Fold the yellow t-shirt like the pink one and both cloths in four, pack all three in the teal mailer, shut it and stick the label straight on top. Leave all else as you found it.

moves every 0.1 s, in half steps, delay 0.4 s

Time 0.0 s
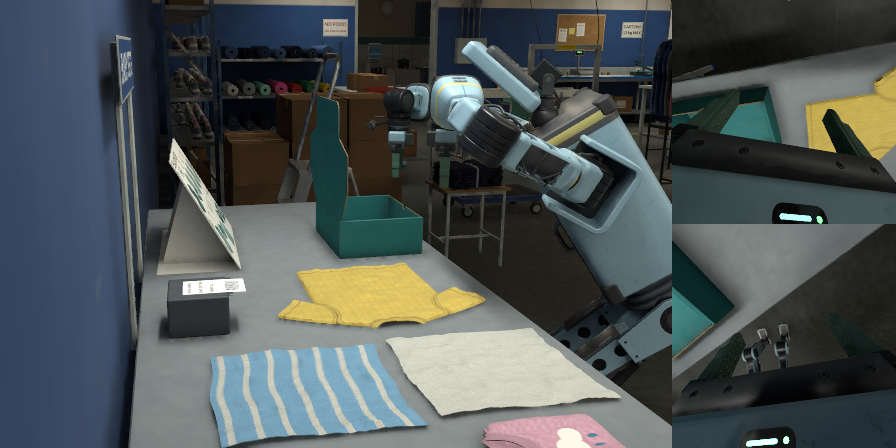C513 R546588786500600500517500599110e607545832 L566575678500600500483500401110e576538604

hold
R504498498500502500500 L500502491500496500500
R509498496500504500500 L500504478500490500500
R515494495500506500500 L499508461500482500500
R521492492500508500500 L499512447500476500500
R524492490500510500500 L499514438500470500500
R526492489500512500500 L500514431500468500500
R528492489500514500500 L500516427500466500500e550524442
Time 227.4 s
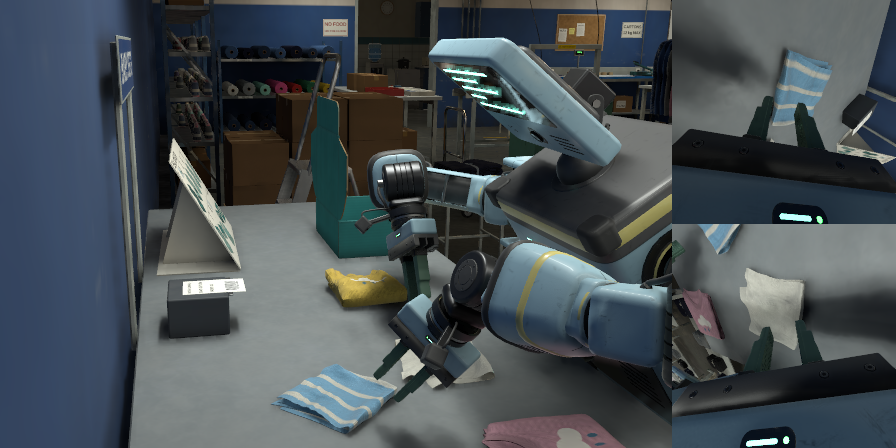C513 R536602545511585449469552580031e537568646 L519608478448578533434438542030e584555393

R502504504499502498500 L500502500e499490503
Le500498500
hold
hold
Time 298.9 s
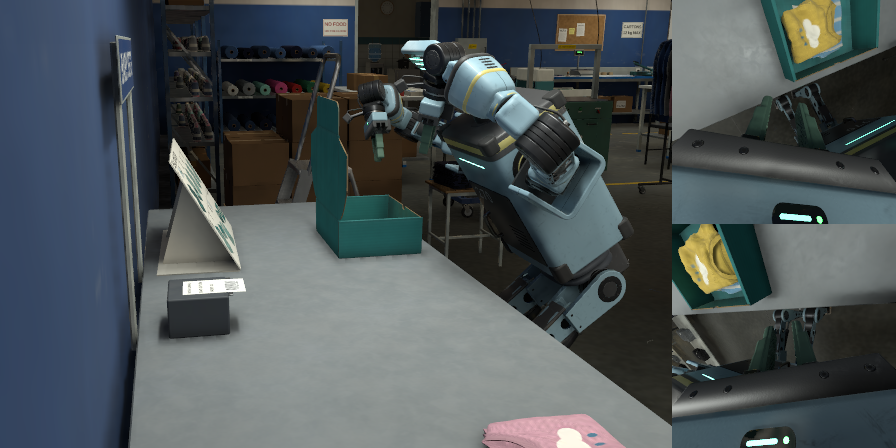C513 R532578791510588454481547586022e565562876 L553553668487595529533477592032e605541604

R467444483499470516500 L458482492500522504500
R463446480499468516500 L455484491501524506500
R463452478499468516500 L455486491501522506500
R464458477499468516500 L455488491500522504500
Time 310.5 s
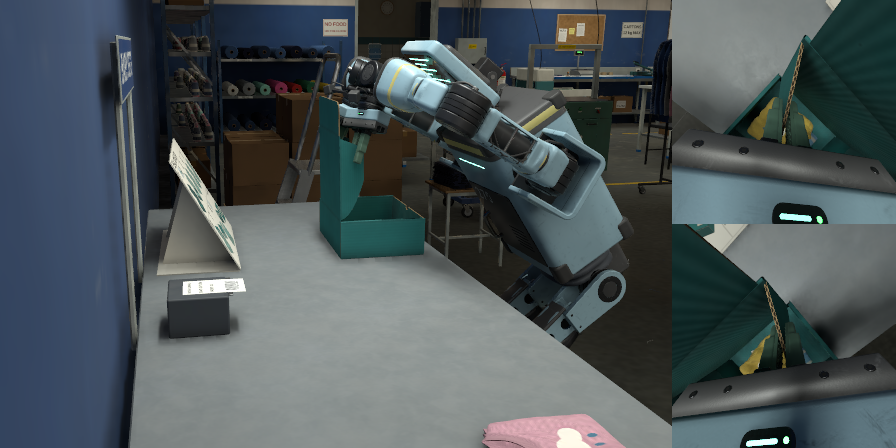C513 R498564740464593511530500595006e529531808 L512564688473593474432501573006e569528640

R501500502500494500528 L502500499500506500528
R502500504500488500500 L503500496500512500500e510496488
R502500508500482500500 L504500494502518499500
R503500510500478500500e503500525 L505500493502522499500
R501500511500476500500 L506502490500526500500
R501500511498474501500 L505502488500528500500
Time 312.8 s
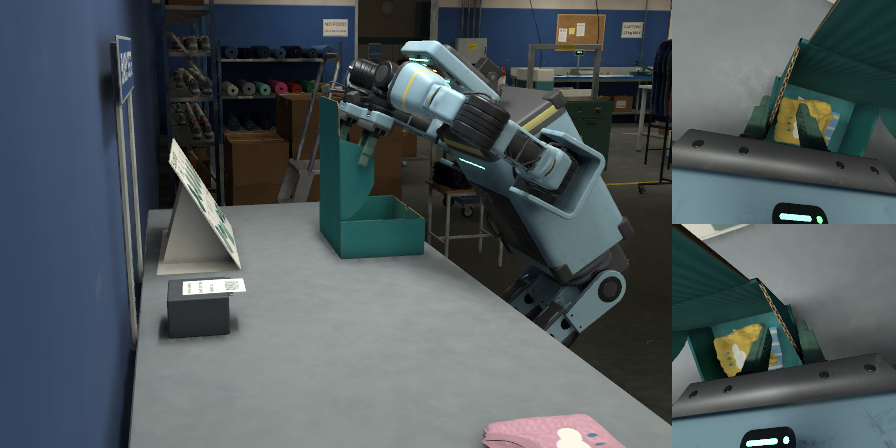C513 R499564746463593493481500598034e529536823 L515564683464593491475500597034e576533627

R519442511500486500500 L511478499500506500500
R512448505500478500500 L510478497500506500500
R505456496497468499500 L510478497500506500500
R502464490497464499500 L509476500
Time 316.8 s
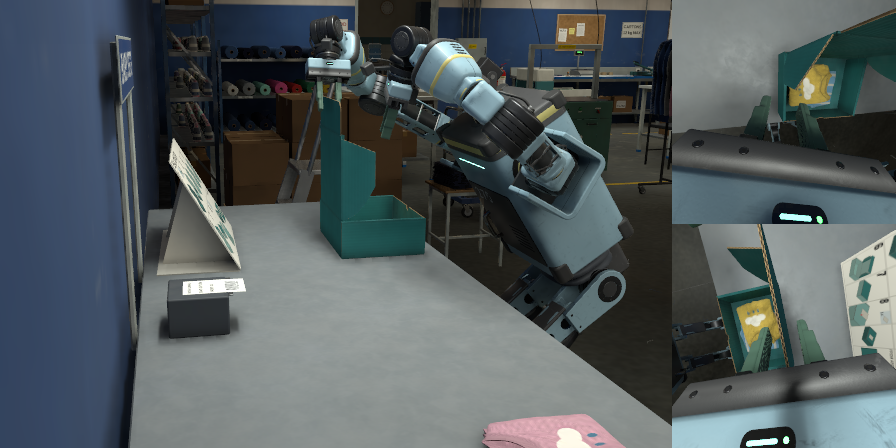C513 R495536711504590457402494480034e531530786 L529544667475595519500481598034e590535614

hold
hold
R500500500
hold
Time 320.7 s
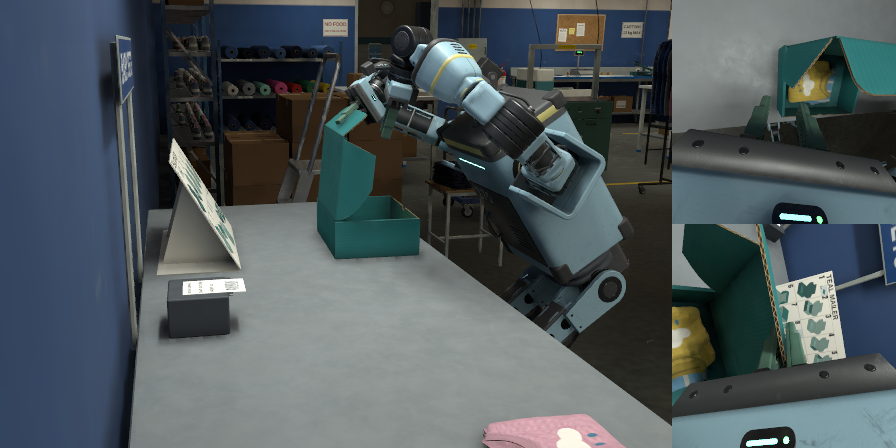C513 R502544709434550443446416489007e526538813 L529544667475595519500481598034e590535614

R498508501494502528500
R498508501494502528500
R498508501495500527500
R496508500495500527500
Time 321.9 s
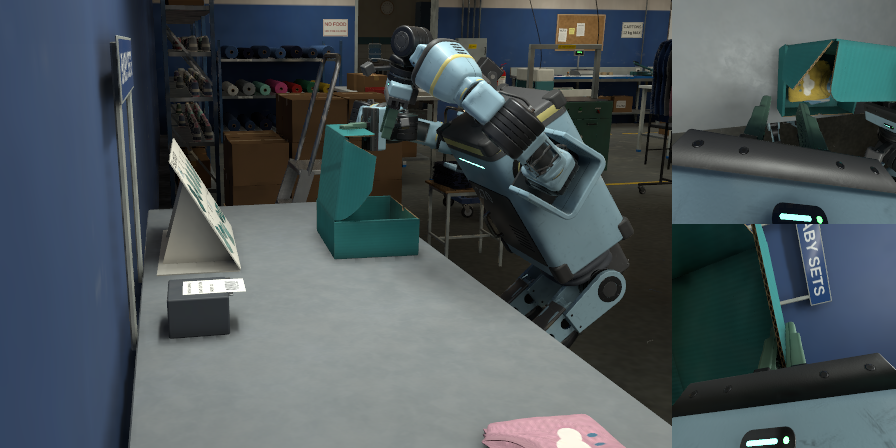C513 R503547709420497440503400501007e523549816 L529544667475595519500481598034e590535614

hold
R496504500
hold
R496504500500500504500
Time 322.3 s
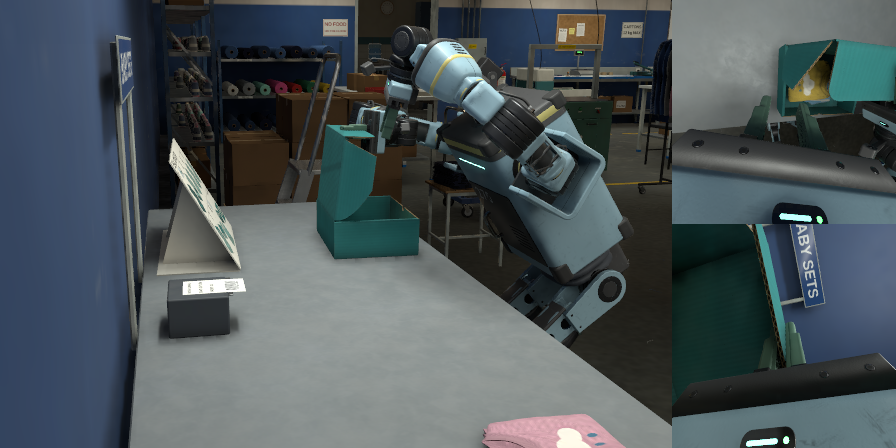C513 R503548709420493440508400501007e523550816 L529544667475595519500481598034e590535614

R494506501497502508500
R491508500497502512500
R493508499497502517500
R494508501496502520500
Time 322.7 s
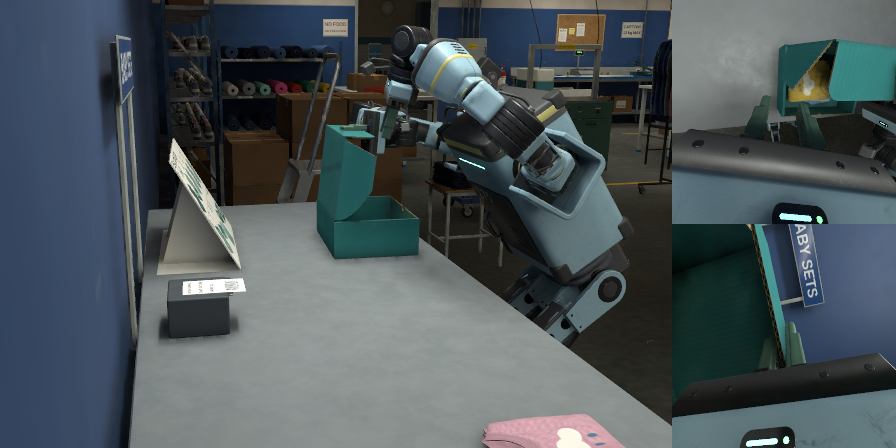C513 R503548709420492440509400502007e523550816 L529544667475595519500481598034e590535614

R494510501494502521500
R491510500494502521500
R491510500494502521500e497514495
R493512499496502520500e497514495
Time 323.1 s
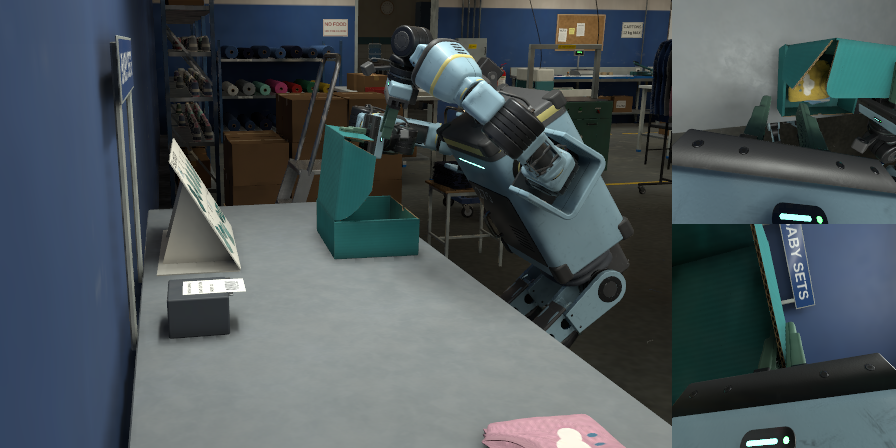C513 R502549709421482441520402503007e522553815 L529544667475595519500481598034e590535614

R500500500501500497500
hold
hold
R496504500
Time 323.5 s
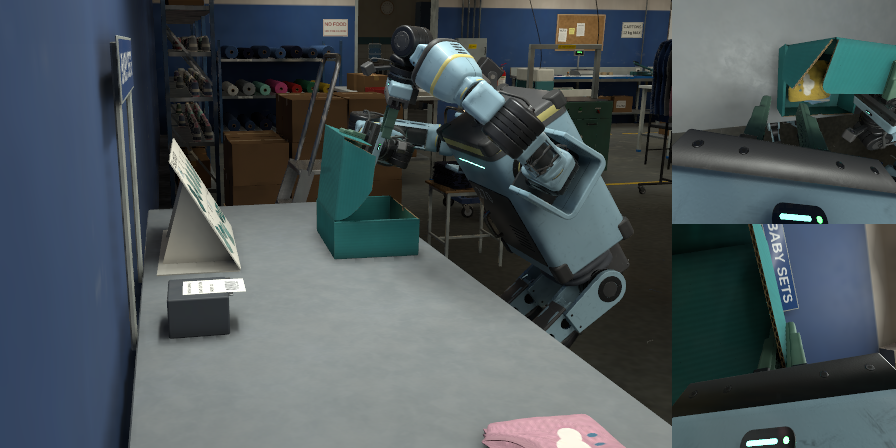C513 R502549709426467442536407507007e521557815 L529544667475595519500481598034e590535614

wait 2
R494504501498502505500
R491506500497502512500
R491508500496502515500
R491510500496502515500
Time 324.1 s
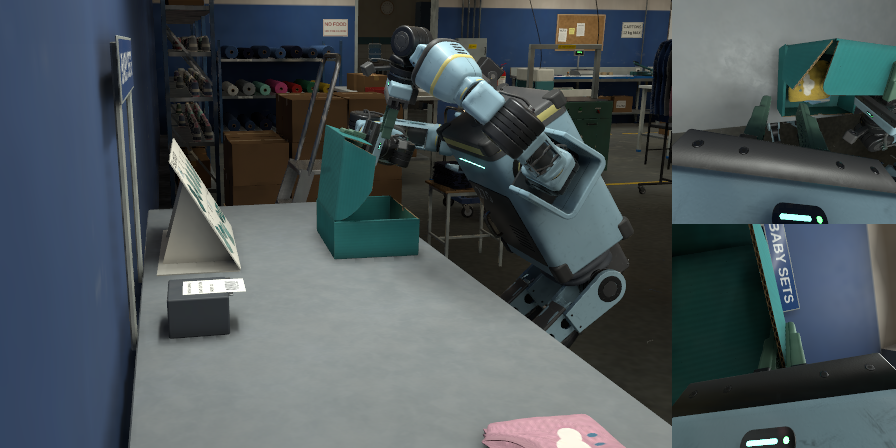C513 R502549709425470441533406507007e522557815 L529544667475595519500481598034e590535614

R491510500497502512500
R491510500497502512500
R491510500497502512500
R493510499496502511500
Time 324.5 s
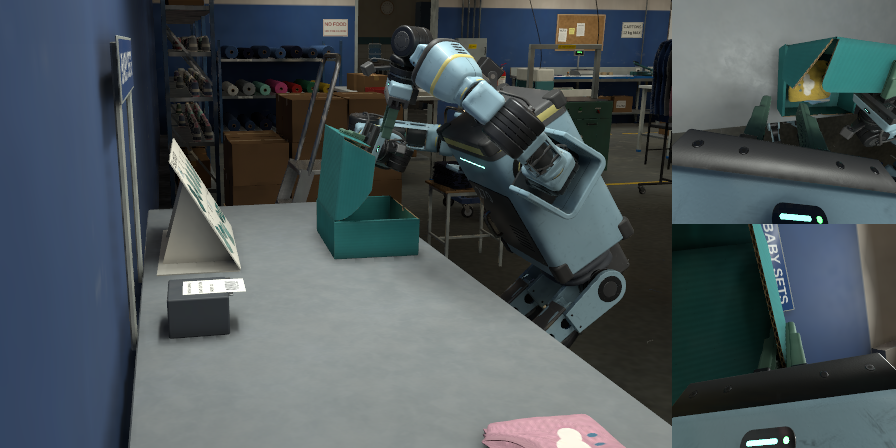C513 R502549709427463442540409508007e521559815 L529544667475595519500481598034e590535614

R494510501499502507500
hold
hold
hold
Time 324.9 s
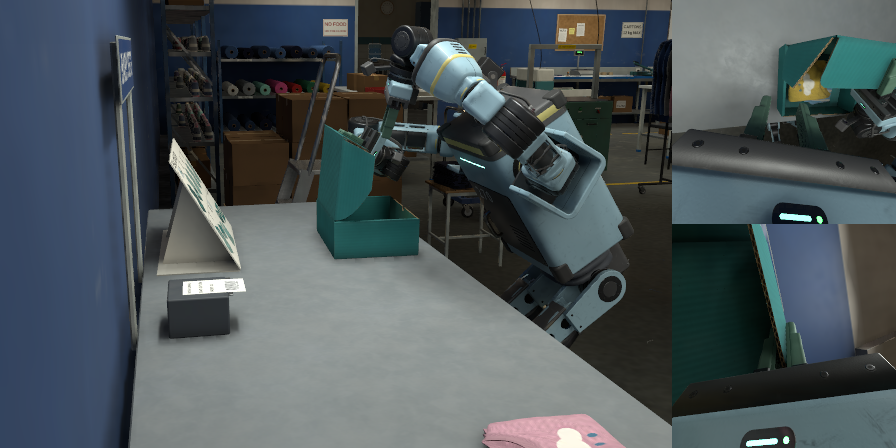C513 R501550709432454443550414510007e521562814 L529544667475595519500481598034e590535614

hold
R496508500502500490538 L497500499502498499511
R496506502503500483500e502486499 L495498498501494497500
R499502503505502478500 L493498499501492497500
R501498502506502472500 L493496499503490496500
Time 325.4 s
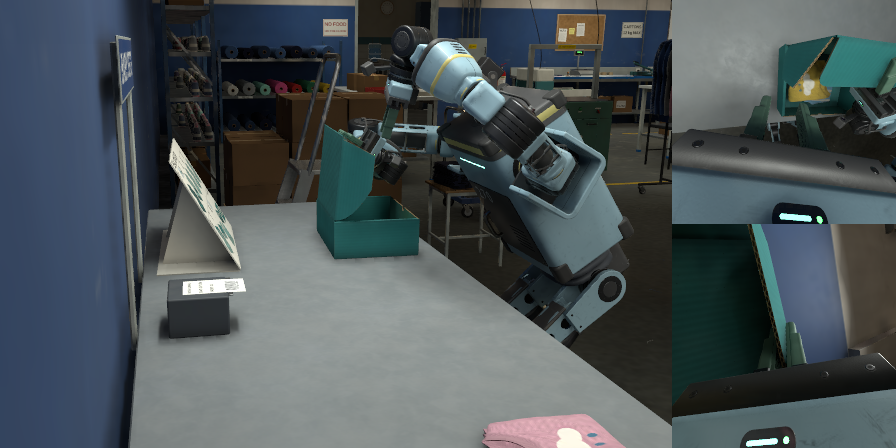C513 R501550709433451444553416511007e521563814 L529544667475595519500481598034e590535614

R503496501507500468500 L492496497502488495500
R503496501507500465500 L490496498502486495500
R502496499507500465500e506468504 L488498499504484494500e495498504
R500496500507500465500 L490498498504486494500
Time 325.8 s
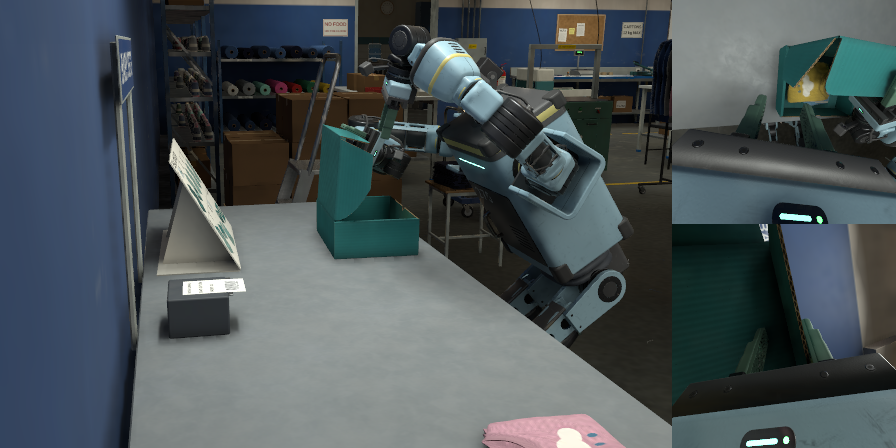C513 R501551709427462443541409508046e521561814 L528544667476595519496480598045e589535615

R499496498507498463500 L490498498502486495500
R497498499507498463500 L488498499502486495500
R497496499507500465500e509464500 L488496499504486494500
R498494501509500464500 L488496499505486496500
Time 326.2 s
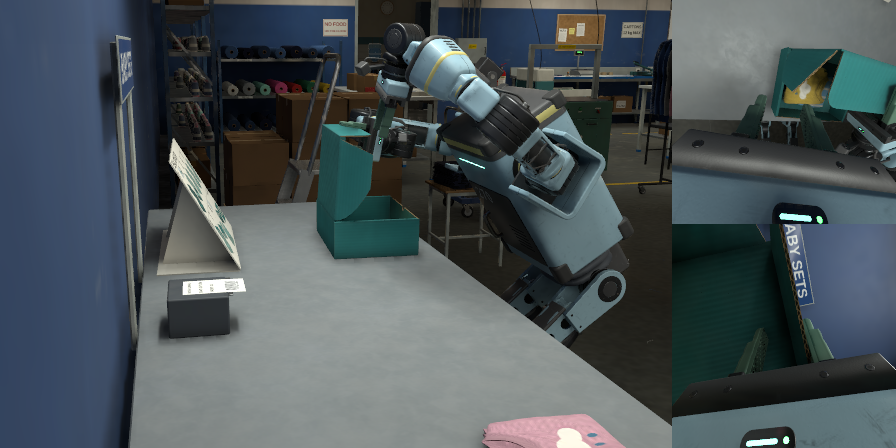C513 R501549710420485442517401503046e522555815 L526543667478596519484478596045e588534616

R502492499508500463500 L488498499503486496500
R502490504507500463500 L488498499502486495500
R508486525507500470500 L488498499502486495500
R514480551506500475500 L488498499504486494500
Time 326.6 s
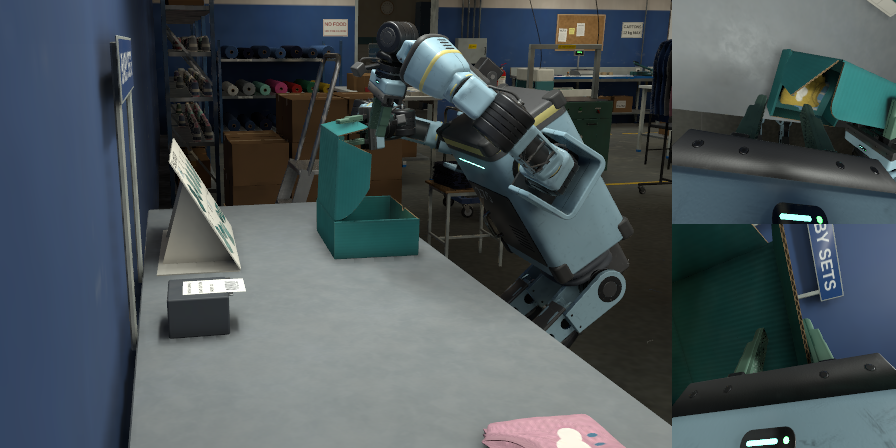C513 R501549709419509442490401498045e523548816 L524543666481596519473476593045e586533618

R517480567504500480500 L488498499504486494500
R518482573505500482500 L488500499502486495500
R516482574503500488500e527492569 L488500499503486496500
R515480575502500490500e531494567 L488500499503486496500
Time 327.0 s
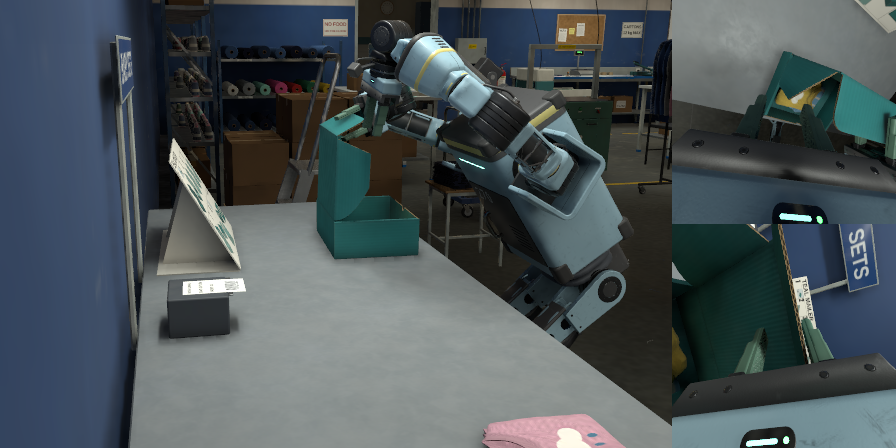C513 R502545713425532442465406493045e525542817 L521542666482597519462476589045e584532620

R512480574503500492500e533498566 L489500501502486495500
R510482575503500492500 L487500500502486495500
R500484573507498488500 L487500500502486495500
R492486571514494482500 L487500502501486493500
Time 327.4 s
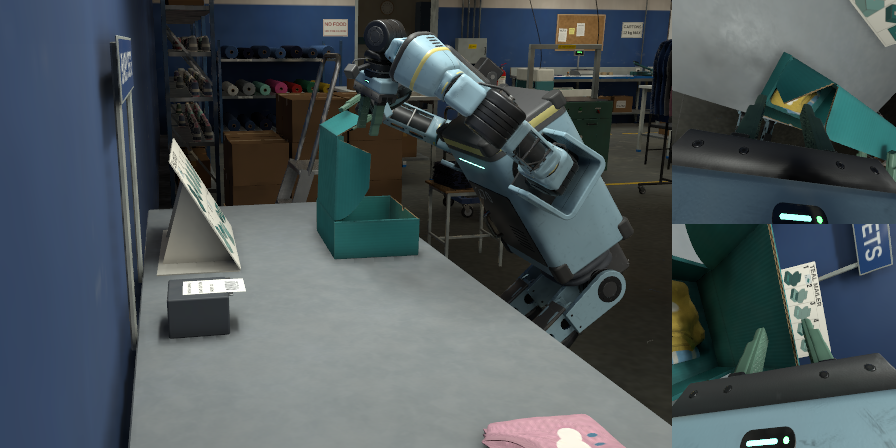C513 R506541729429542443455411492045e530540831 L519542666484597519452475584045e582531622

R488486566518490478500 L487500502501486493500
R485488565521490474500 L486500503502486495500
R485490561522488472500 L487502504502486495500
R486490554522488472500 L487502504502486495500
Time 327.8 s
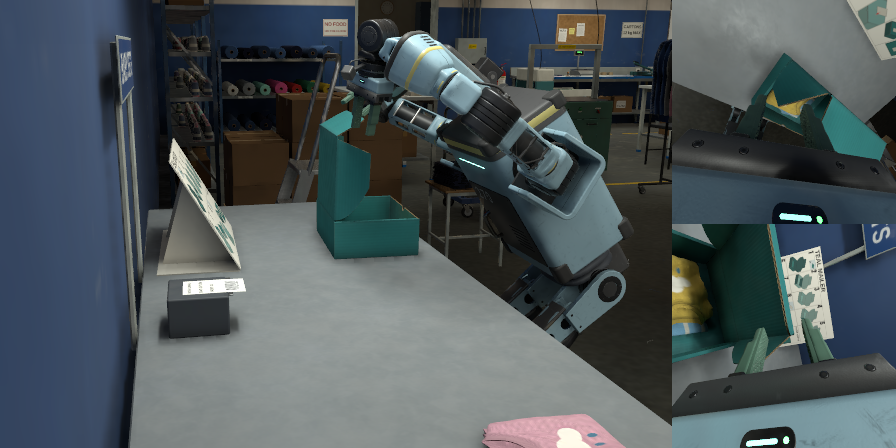C513 R507537745434550444447416487045e537541845 L516542666487597519442477578045e580530624

R486494540523488473500 L485502505502486495500
R489500523523486473500 L485502505502486495500
R486506507522484476500e485478465 L485502505502486495500
R480510496522482480500 L483502506501486493500
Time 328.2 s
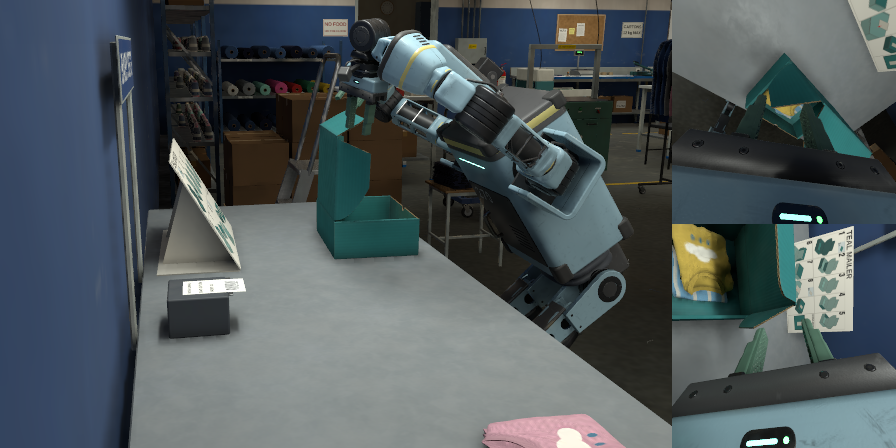C513 R504535759451569448434431471045e541541851 L513542667489598519433479571045e578529627

R472514489522480480500 L484502508501486493500
R465518484523478480500 L484502508502486495500
R458524474523478480500 L484502508502486495500
R455526467522480480500 L484502508502486495500
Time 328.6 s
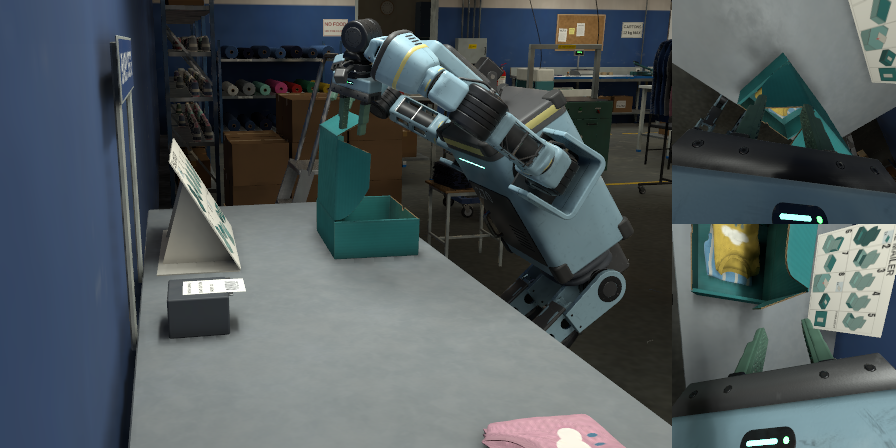C513 R501535764471585456427450453045e538538845 L510542668492598520425481564045e575529631

R456528464518484482500 L484502508500488496500
R460524464515486486500 L486502507500488496500
R469520468513488489500 L490502507501490497500
R478514473510492493500 L493502504501492497500
